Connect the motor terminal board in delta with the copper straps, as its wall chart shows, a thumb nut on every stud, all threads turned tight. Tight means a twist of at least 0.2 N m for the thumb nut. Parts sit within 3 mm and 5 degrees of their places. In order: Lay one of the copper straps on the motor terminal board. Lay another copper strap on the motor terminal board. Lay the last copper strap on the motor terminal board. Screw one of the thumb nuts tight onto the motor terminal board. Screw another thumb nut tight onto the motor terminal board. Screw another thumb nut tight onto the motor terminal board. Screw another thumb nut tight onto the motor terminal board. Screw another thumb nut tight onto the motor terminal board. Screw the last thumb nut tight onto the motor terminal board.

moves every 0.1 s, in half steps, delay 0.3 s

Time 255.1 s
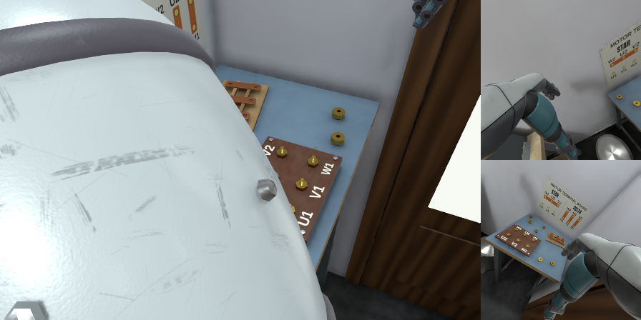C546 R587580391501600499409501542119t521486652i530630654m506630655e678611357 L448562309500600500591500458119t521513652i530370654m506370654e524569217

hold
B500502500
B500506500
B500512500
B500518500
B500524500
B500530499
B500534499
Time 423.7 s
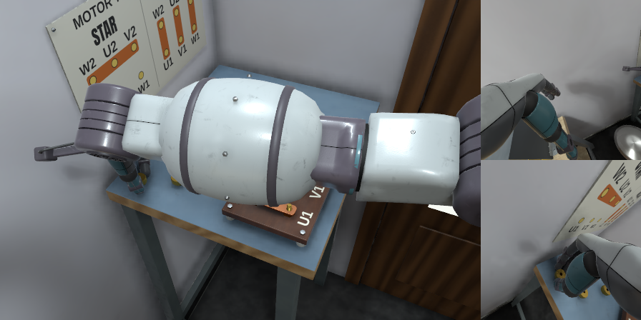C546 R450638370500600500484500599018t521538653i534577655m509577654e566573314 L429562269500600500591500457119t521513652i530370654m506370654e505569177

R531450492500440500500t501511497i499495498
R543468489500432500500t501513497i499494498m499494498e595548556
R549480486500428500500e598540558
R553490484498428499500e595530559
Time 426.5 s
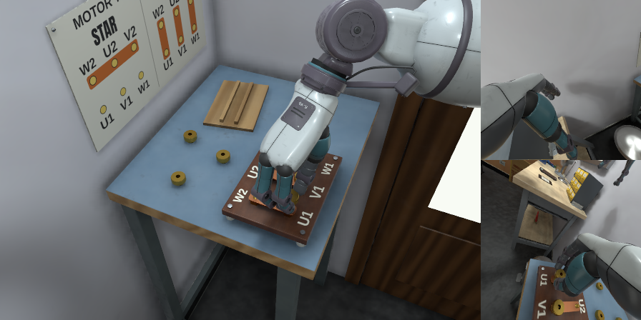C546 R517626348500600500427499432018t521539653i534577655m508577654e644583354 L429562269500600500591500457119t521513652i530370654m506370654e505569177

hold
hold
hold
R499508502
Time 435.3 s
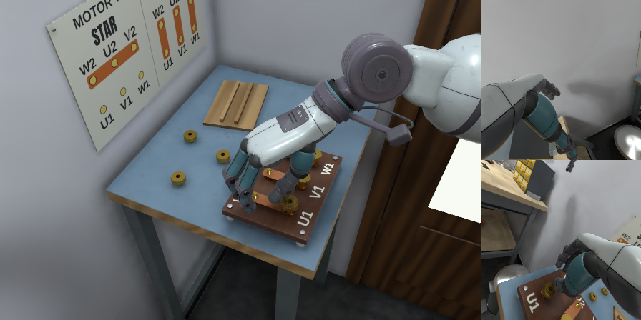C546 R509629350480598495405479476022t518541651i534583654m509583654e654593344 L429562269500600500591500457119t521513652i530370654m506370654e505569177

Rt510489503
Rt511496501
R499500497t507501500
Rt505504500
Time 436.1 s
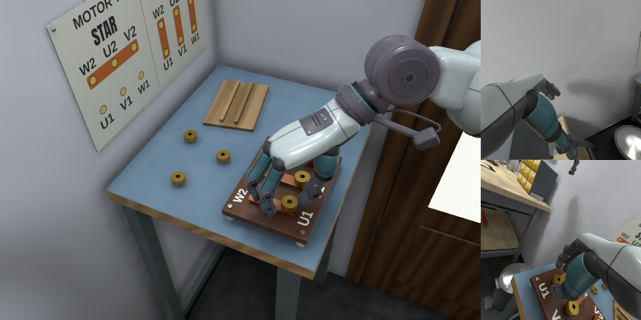C546 R515629347480598495405479475038t523525654i534583654m509583654e661593344 L429562269500600500591500457119t521513652i530370654m506370654e505569177

R537500524t498504499
R515500562t497500500
R483500563
R462502530
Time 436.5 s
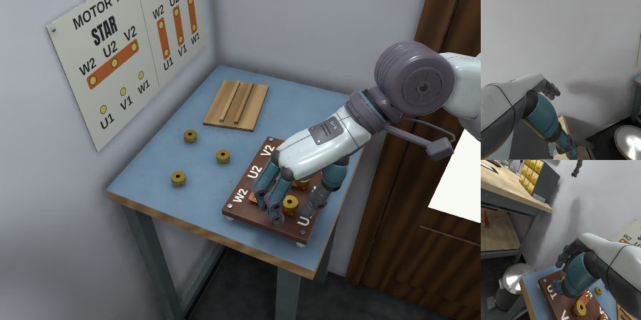C546 R520629345480598495405479475029t524534653i534583654m509583654e666592344 L429562269500600500591500457119t521513652i530370654m506370654e505569177

R463504491t499499500
R484500469
R504498457
R508498450t503502500e507516481
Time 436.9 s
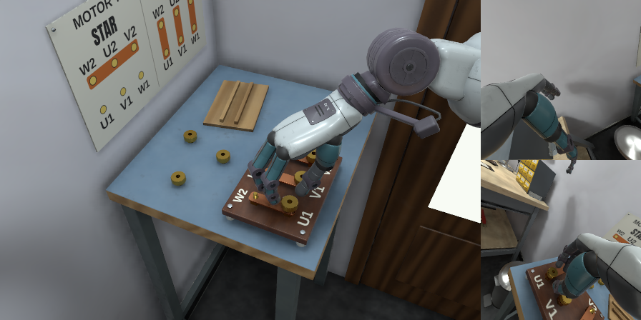C546 R515629352480598494405479475030t522533653i534583654m509583654e660591346 L429562269500600500591500457119t521513652i530370654m506370654e505569177

R515500458
R532500480t506508499
R532500520
R512502560t500501500
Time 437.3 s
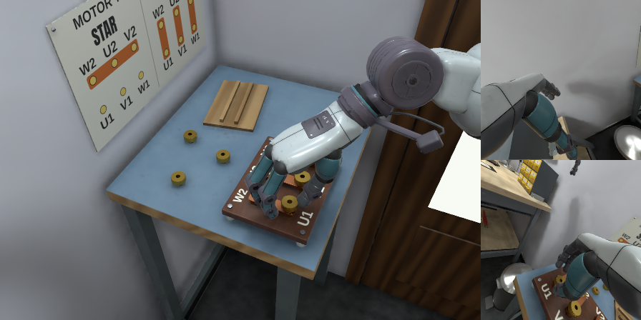C546 R516629344480598494405479475034t520529654i534583654m509583654e662593343 L429562269500600500590500457119t521513652i530370654m506370654e505569177

R483502563t499499500
R462500533
R467502493
R486500470
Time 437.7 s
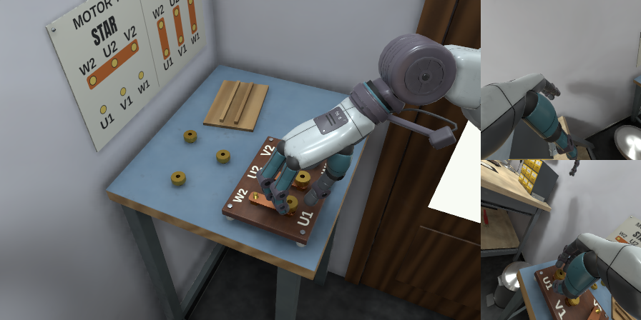C546 R519629352479598495405479475030t522533653i534584654m509583654e664590346 L429562269500600500591500458119t521513652i530370654m506370654e505569177

R504500457
R506498449
R512500458
R531500482t505507499
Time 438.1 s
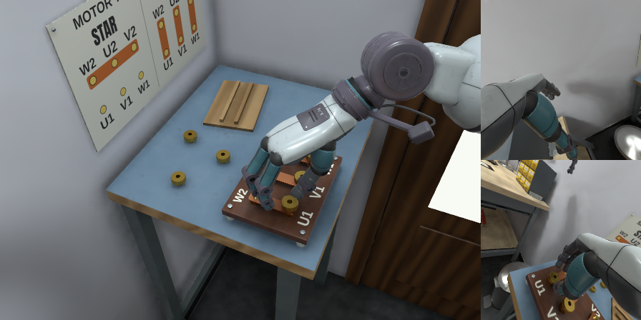C546 R515629349480598495405479475034t517529653i534584654m509583654e661592345 L429562269500600500591500457119t521513652i530370654m506370654e505569177

R534502522
R514500559t500501500e506484516
R483500563e473492513
R462500533
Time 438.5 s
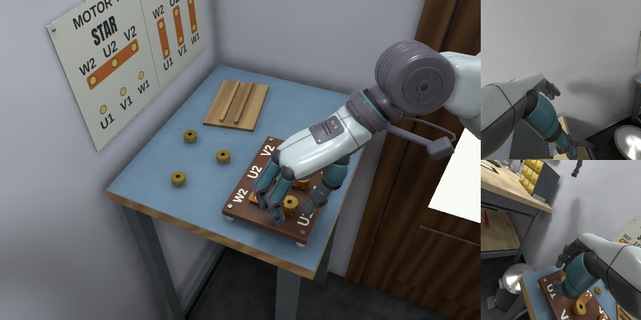C546 R520629345480598495405479475030t523533653i534584654m509583654e666592344 L429562269500600500591500458119t521513652i530370654m506370654e505569177

R465504492
R484500469
R502498456
R506498449t502501500
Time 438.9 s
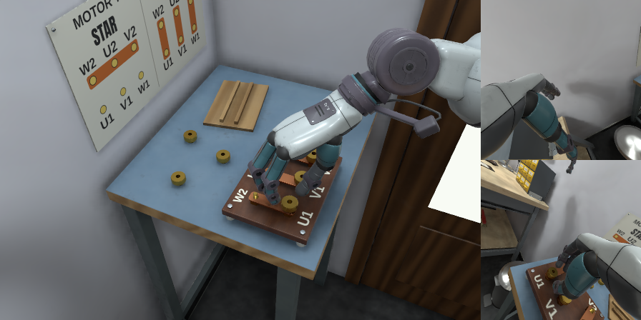C546 R515629352480598494405479475030t522533653i534584654m509584654e660591346 L429562269500600500591500457119t521513652i530370654m506370654e505569177

R515500458t505504500
R532502480t505508499
R534500522
R512500560t500501500
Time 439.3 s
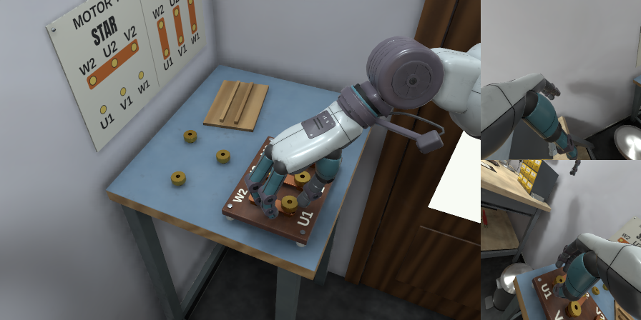C546 R516629344480598494405479475034t520529654i534584654m509584654e662593343 L429562269500600500590500457119t521513652i530370654m506370654e505569177

R483500563
R462502533t499499500
R465502492
R484500469
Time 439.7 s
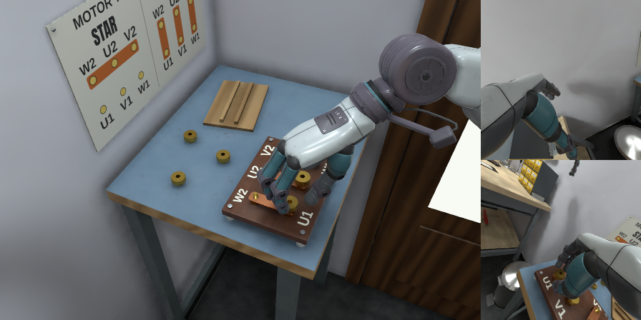C546 R519629352479598495405479475030t522533653i534584654m509584654e664590346 L429562269500600500591500458119t521513652i530370654m506370654e505569177

R504498457
R506498449
R514500456t505504500
R532502480t506507500e534502491
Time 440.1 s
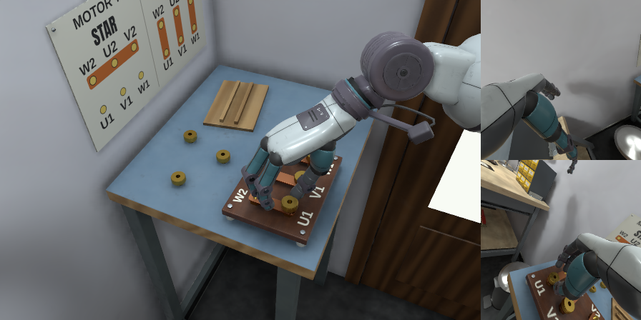C546 R515629349480598495405479475034t517529653i534584654m509584654e661591345 L429562269500600500591500457119t521513652i530370654m506370654e505569177

R534502522t503505500e535490505
R512500560t500501500e506484516
R483500563t499499500
R462500533
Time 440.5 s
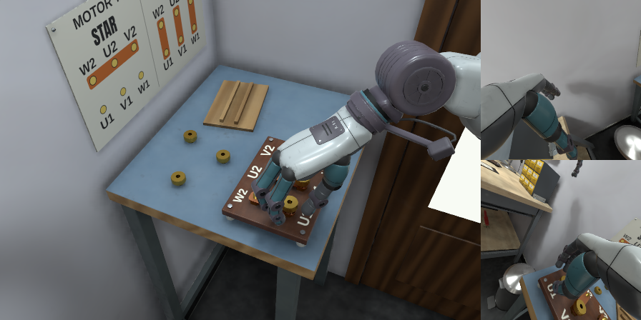C546 R520629345480598495405479475030t523533653i534584654m509584654e666592344 L429562269500600500591500458119t521513652i530370654m506370654e505569177

R467502493
R486500470
R504498457
R506498449
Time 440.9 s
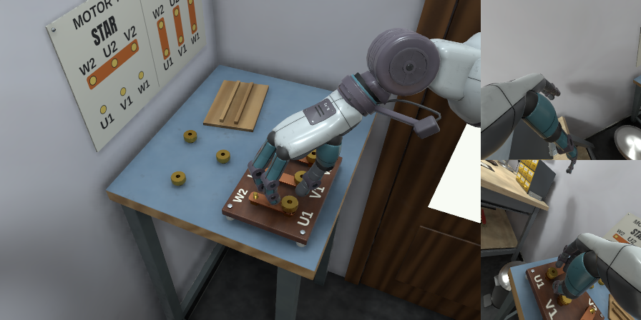C546 R515630352480598494405479475031t522532653i534584654m509584654e660591346 L429562269500600500591500457119t521513652i530370654m506370654e505569177

R514500456t504504500
R531500482t504507499
R534502522
R512500560t500501500
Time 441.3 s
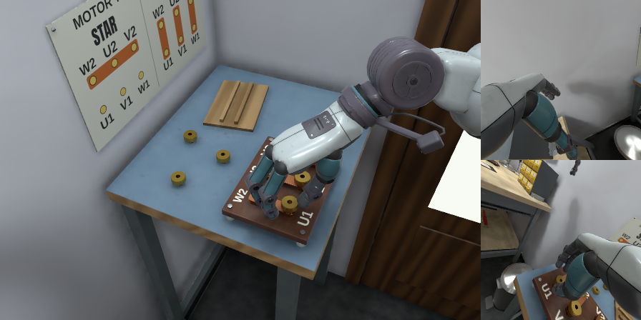C546 R516629344480598494405479475034t521529654i534584654m509584654e662592344 L429562269500600500590500457119t521513652i530370654m506370654e505569177

R483500563t499499500
R462500533
R465504492
R484500469
